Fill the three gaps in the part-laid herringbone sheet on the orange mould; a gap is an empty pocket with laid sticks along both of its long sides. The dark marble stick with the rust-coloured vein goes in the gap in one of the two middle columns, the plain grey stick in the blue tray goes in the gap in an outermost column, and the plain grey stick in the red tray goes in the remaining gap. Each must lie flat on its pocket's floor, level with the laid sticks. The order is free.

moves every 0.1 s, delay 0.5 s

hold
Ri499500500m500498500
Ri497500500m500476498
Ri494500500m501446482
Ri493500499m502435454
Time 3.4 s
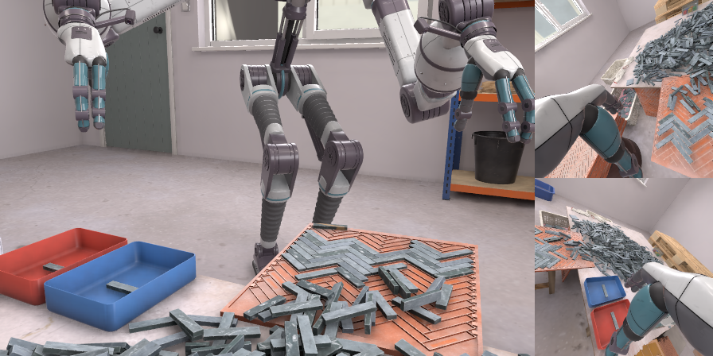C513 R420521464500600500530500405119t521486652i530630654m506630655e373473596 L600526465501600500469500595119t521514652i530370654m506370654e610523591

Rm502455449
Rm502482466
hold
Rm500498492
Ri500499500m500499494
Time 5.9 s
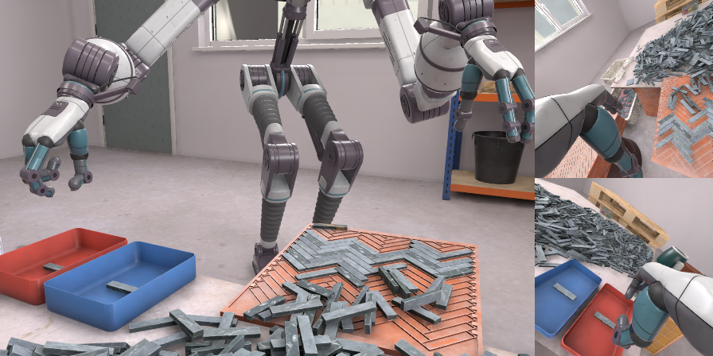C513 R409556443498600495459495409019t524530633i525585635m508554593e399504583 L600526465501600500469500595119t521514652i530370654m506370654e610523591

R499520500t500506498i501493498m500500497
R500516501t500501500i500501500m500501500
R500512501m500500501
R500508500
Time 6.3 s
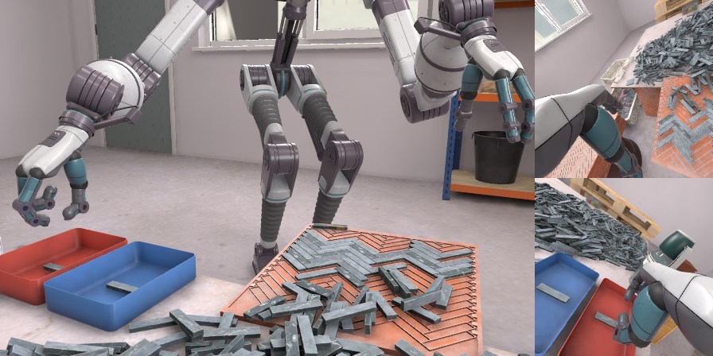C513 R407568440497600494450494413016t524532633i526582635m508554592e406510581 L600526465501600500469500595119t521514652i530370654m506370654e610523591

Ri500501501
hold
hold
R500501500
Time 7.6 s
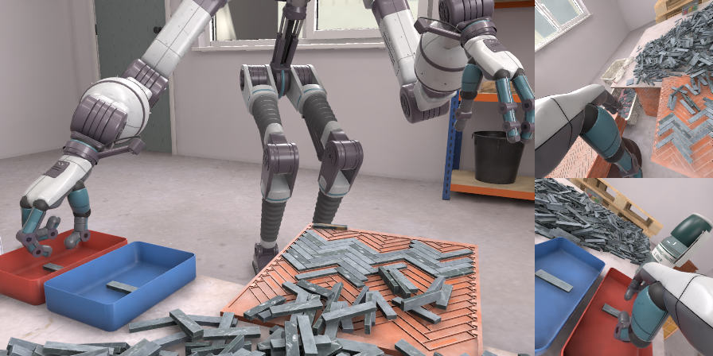C513 R408580440497600494450493413014t524534633i526583635m508554593e411513581 L600526465501600500469500595119t521514652i530370654m506370654e610523591

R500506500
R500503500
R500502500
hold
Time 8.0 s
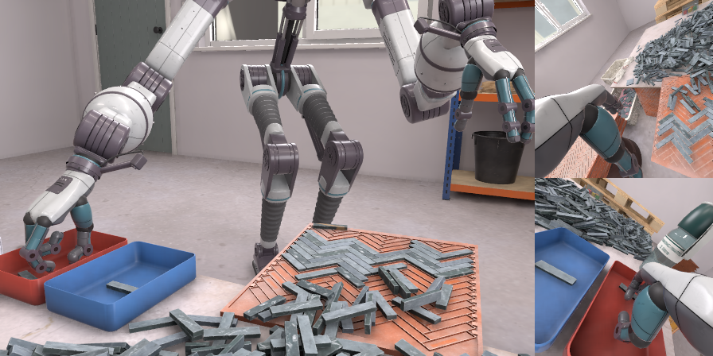C513 R408586441496600494450493414014t524534633i526583635m508554593e413515580 L600526465501600500469500595119t521514652i530370654m506370654e610523591

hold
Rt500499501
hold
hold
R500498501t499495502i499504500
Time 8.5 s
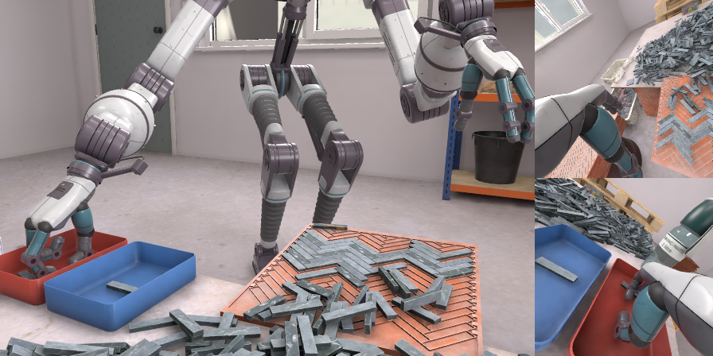C513 R408588440497600494450493414014t524534633i526583635m508554593e414515580 L600526465501600500469500595119t521514652i530370654m506370654e610523591

R500493501t500491503i499507500e494496502
R500485500t500488502i499509501
R499479499t497490505i498510506
R498481499501501499500t496491510i497509510
R497486498502501498500t498492514i497510515
R496492497503502498500t500492512i499506511
R495495496504502498500t502492507i500509507
R495496496504502498500t503491503i500510503
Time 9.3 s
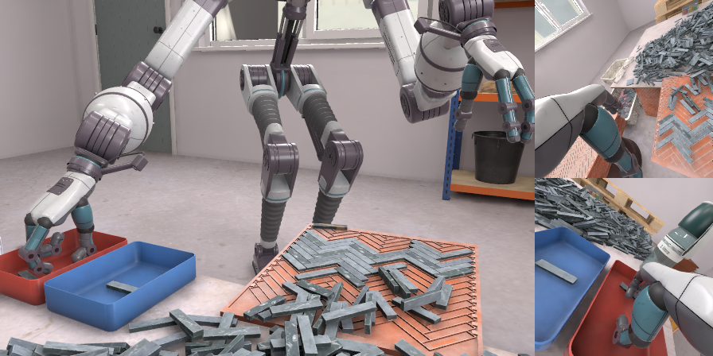C513 R408584441496600494450493414029t524523636i525591636m508554593e411513581 L600526465501600500469500595119t521514652i530370654m506370654e610523591

R495496497504502498500t504490501i500510501
R495496497503503498500t499493500i500506500
R495496497503502498500
R497498497503502498500
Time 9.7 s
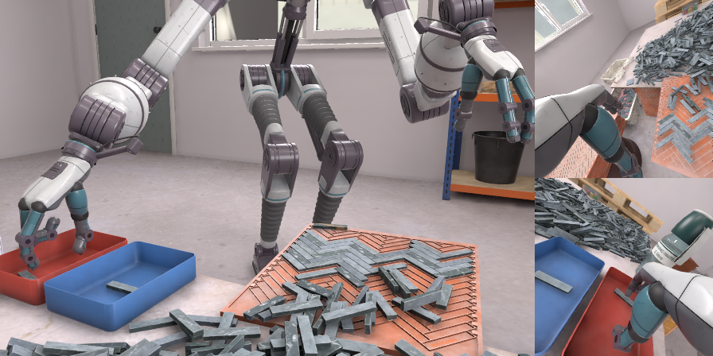C513 R407578440499600497447497415047t521512651i522604653m508554593e410511578 L600526465501600500469500595119t521514652i530370654m506370654e610523591

R498499498
hold
hold
hold
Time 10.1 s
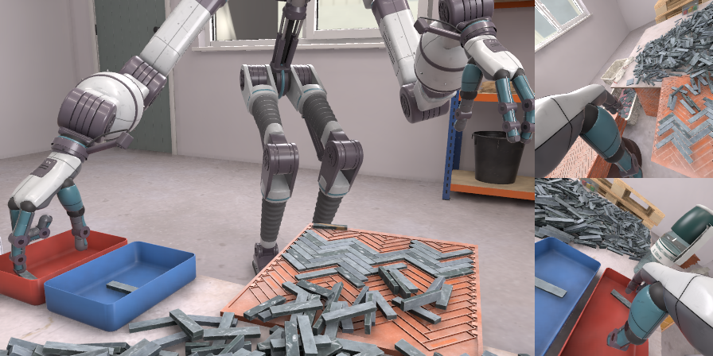C513 R405577439502600502445503417063t523501653i521615655m508554593e410510574 L600526465501600500469500595119t521514652i530370654m506370654e610523591

hold
R500500500
hold
hold
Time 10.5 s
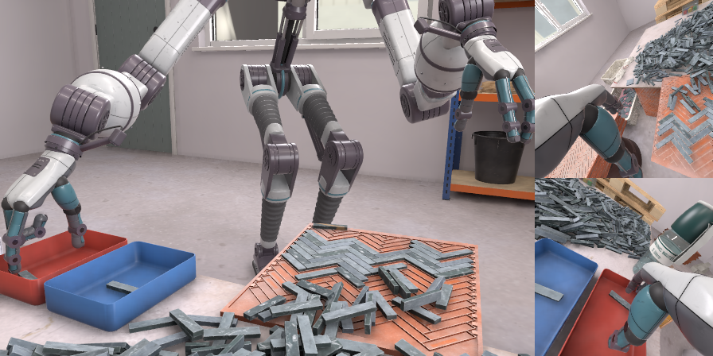C513 R404576438503600504444505418064t522501653i521616655m508554593e410510573 L600526465501600500469500595119t521514652i530370654m506370654e610523591

R500502500
R501506500
R502510500
R503512501
R504510503
R505506505
R506502506
R507501507
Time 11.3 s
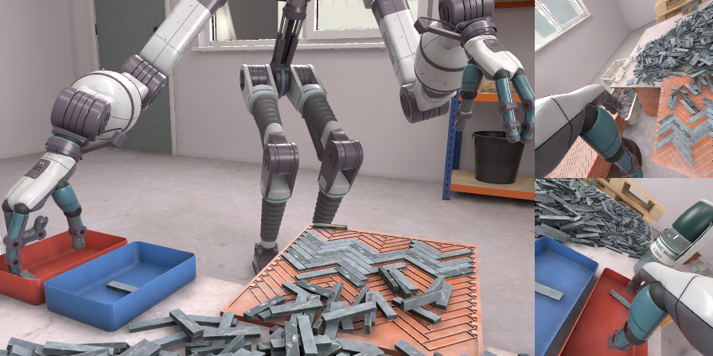C513 R405578438503600504444505418064t522501653i521616655m508554593e411510573 L600526465501600500469500595119t521514652i530370654m506370654e610523591

R508500507
R507500508
R507500508
R507499506
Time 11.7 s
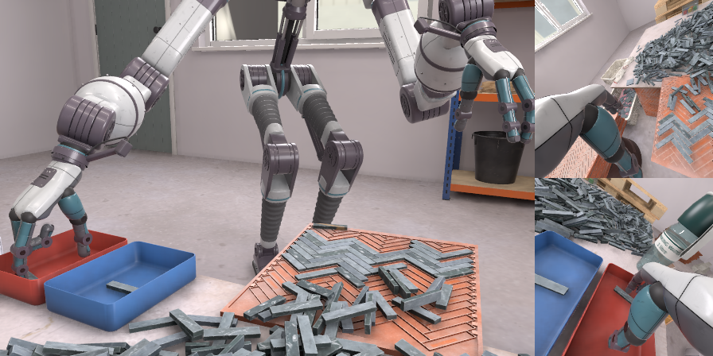C513 R406581440503600504444505418064t522501653i521616655m508554593e412512574 L600526465501600500469500595119t521514652i530370654m506370654e610523591

R504496504
R501492501
R500492500
R500494500
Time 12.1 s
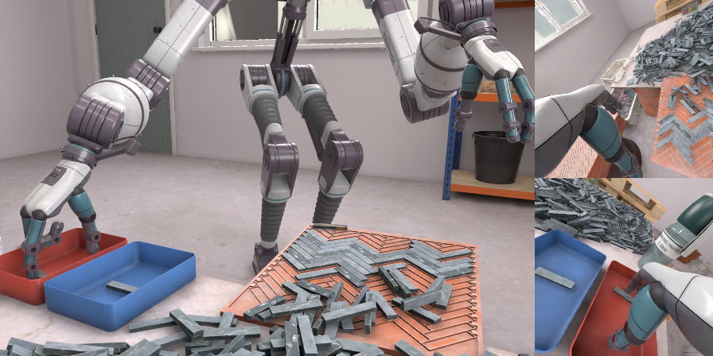C513 R409581443503600504444505418064t522501653i521616655m508554593e412513578 L600526465501600500469500595119t521514652i530370654m506370654e610523591

R500497500
hold
hold
hold
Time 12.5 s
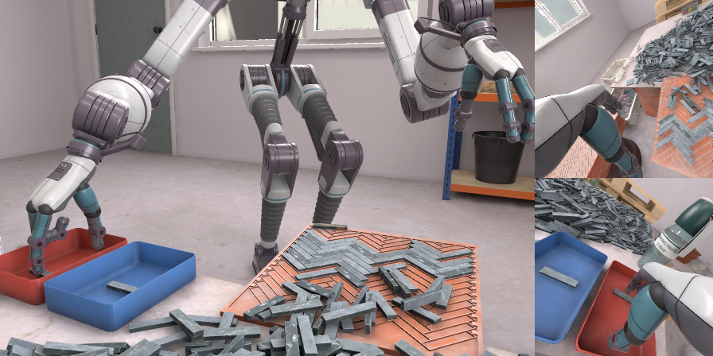C513 R411579444503600504444505418064t522501653i521616655m508554593e412513579 L600526465501600500469500595119t521514652i530370654m506370654e610523591

Rt500505500i500497500
R499500499t500508500i500493500
R498501498t500510500i500490500
R497501497499500501500t500509496i500490496
R497501497t501510489i501490490
R496501496498501501500t502510485i502491486
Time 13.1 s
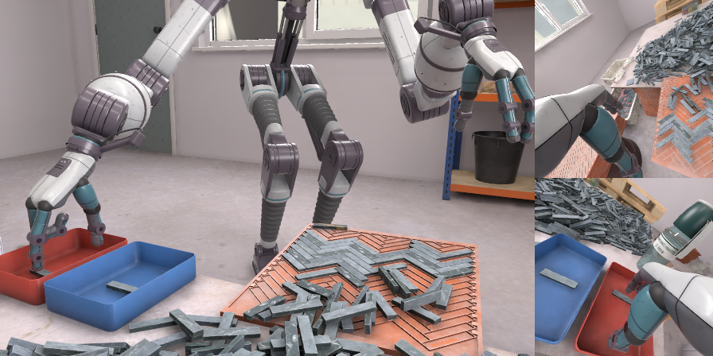C513 R410578444503600504444505418062t522502653i521615655m508554593e411512579 L600526465501600500469500595119t521514652i530370654m506370654e610523591

R496501496498501501500t502507487i503491485
R496501496498500501500t501506491i502491491
R496500495498500502500t500508495i501491496
R496500495t500510497
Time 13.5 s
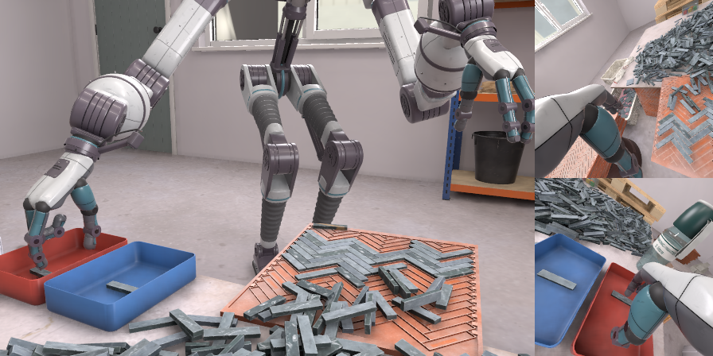C513 R409578443502600503444504418041t522516648i522600650m508554593e411512578 L600526465501600500469500595119t521514652i530370654m506370654e610523591

R497500496498501501500t500508499i501495500
R496500496498501501500t500505500i500495500
R496501496498500501500t500501500i500497500
R496501496498500501500
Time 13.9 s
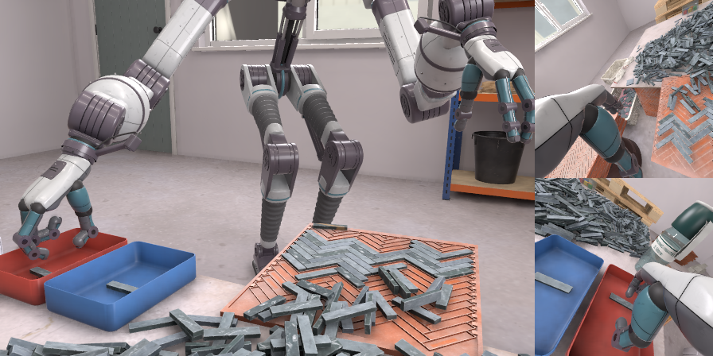C513 R407579441500600500443500418023t524527634i525587635m508554593e412513578 L600526465501600500469500595119t521514652i530370654m506370654e610523591

R496501496t500501500
R496501496498501502500t500500499i500497499
R496501496t500499500i500499500
R497502497t500501500i500499500
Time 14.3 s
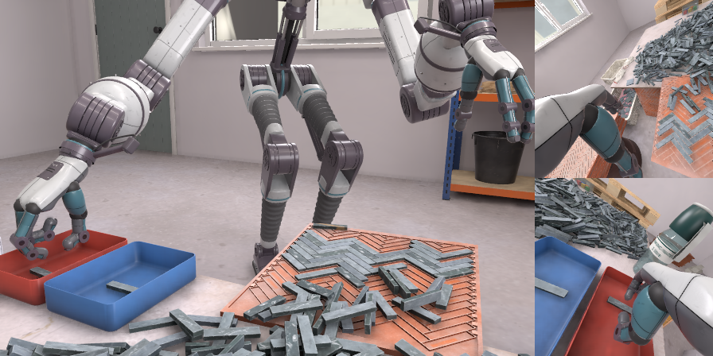C513 R406579439499600498442498418014t524534633i526582635m508554593e413513577 L600526465501600500469500595119t521514652i530370654m506370654e610523591

R497503496499500501500i500501500
R497505497498500501500i500501500
R499508499
R499509500e501501499
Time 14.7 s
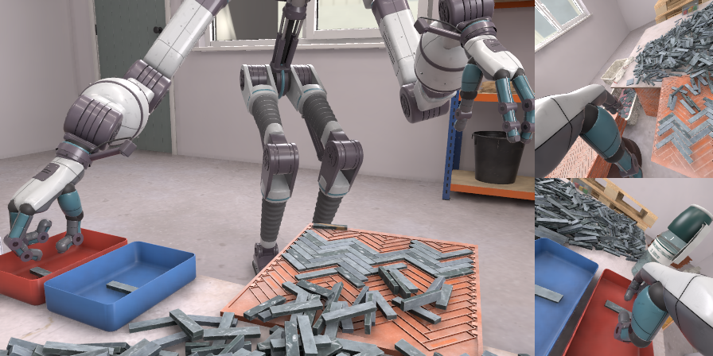C513 R404579437497600496442495419013t524533633i526580635m508554593e413513576 L600526465501600500469500595119t521514652i530370654m506370654e610523591

R500511500e501500498
R500510499
R500509500
R500507500
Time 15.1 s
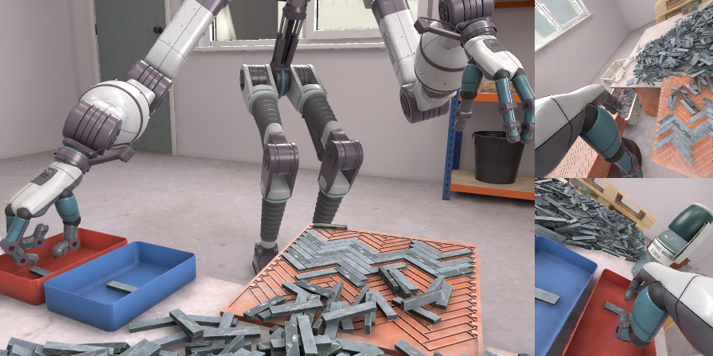C513 R403581436496600494442493419013t524535633i526581635m508554593e414513576 L600526465501600500469500595119t521514652i530370654m506370654e610523591

R500505500
hold
hold
R500500500
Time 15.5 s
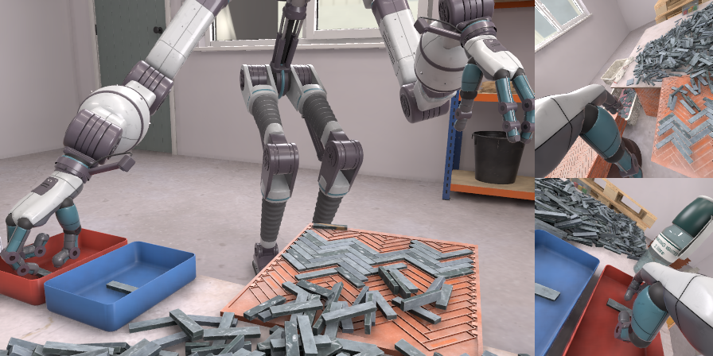C513 R403585436496600494442493419013t524535633i526581635m508554593e415514575 L600526465501600500469500595119t521514652i530370654m506370654e610522591

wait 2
Rt500503500i500497500
Rt500505500i500495500
hold
Ri501495500
Ri501495500
Rt500501500i501495500
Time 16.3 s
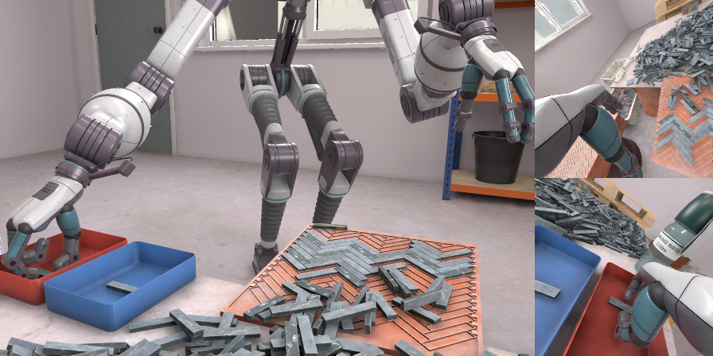C513 R403587436496600494442493419012t524535633i526581635m508554593e416514575 L600526465501600500469500595119t521514652i530370654m506370654e610522591

Rt500503500i500495500
Rt500504500i500495500
Rt500501500i500498500
Rt500502499i500498499
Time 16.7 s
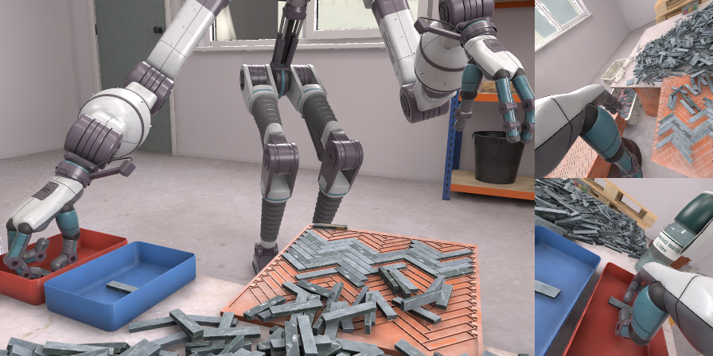C513 R403587436496600494442493419005t524540633i527575635m508554593e416514575 L600526465501600500469500595119t521514652i530370654m506370654e610522591

Rt501504497i501496497m500500496
hold
Rt501505498i501495498m500500496
Rm500500496
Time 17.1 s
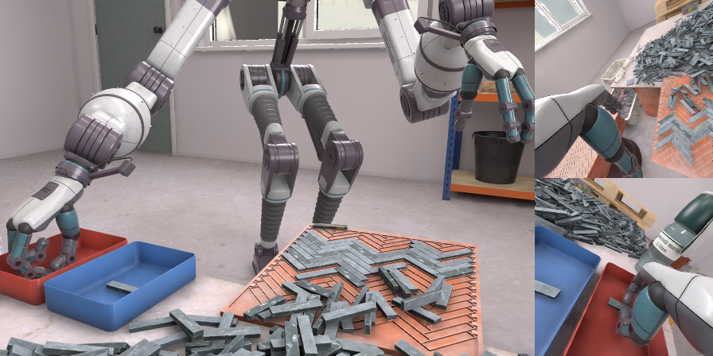C513 R403587436496600494442493419001t524541634i527571636m508554593e416514575 L600526465501600500469500595119t521514652i530370654m506370654e610522591

Rm500500496
Rm500500496
hold
R500500500m500500496
R500499500
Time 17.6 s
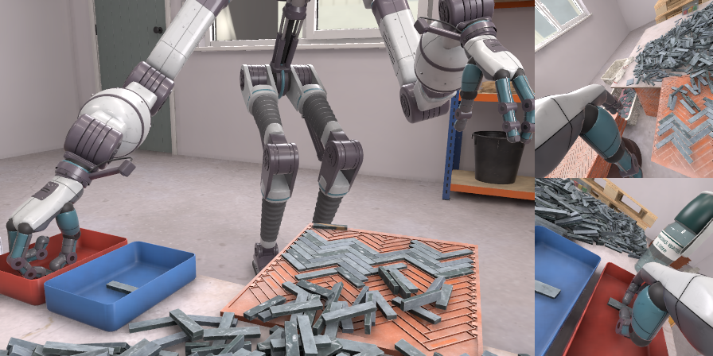C513 R403587436496600494442493419001t524541633i527570636m509554588e416514575 L600526465501600500469500595119t521514652i530370654m506370654e610522591

R500496500m500500497
R500491500m500501498
R500485500
R500481500
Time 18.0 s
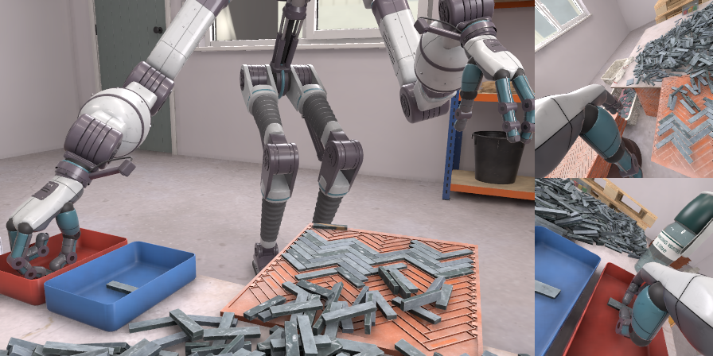C513 R403587436496600494442493419001t524541634i527570636m509554583e416514575 L600526465501600500469500595119t521514652i530370654m506370654e610522591

R500479500
R500479500
R500482500
R500488500
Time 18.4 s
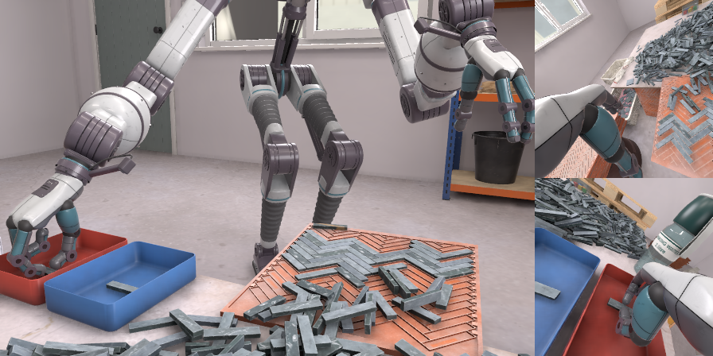C513 R403584436496600494442493419002t524541634i527570636m509555579e414513575 L600526465501600500469500595119t521514652i530370654m506370654e610522591

R500494500
hold
hold
hold
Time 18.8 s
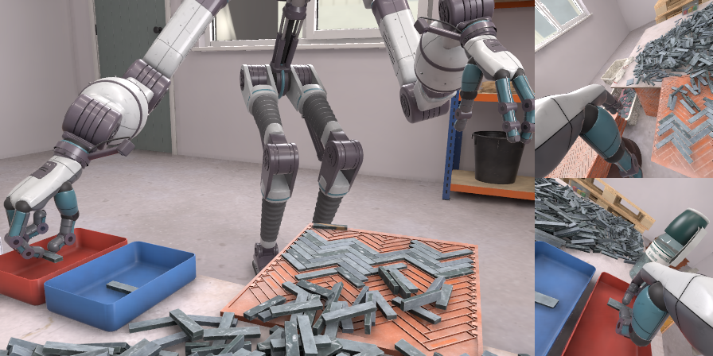C513 R403575436496600494442493419002t524541634i527570636m509555579e412512576 L600526465501600500469500595119t521514652i530370654m506370654e610522591

R503498500
R507496500500499500500
R514494500500497500500
R521492501500495501500
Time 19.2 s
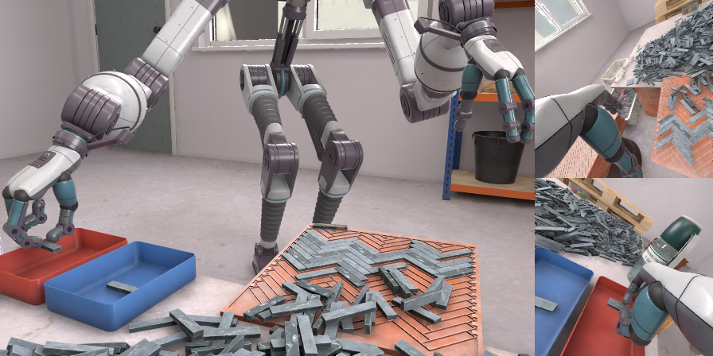C513 R403573436496600494442493419002t524541634i527570636m509555579e411512576 L600526465501600500469500595119t521514652i530370654m506370654e610522591

R530491501500493501500
R538491500499491500500e499501502
R545492500499489500500e500501501
R549493500499488501500e503502500
R554495500499488501500
